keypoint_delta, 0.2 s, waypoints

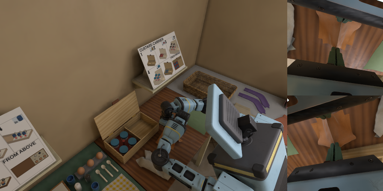R 166 1041 845, 6 100 -4, -66 1 -75, 2. L 237 1042 787, -6 100 5, 65 0 76, 2. Base. Camera 1141, 0 65 76, 100 0 0

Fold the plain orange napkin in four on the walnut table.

R500502500503499503497499497 L499506500498500497504500503
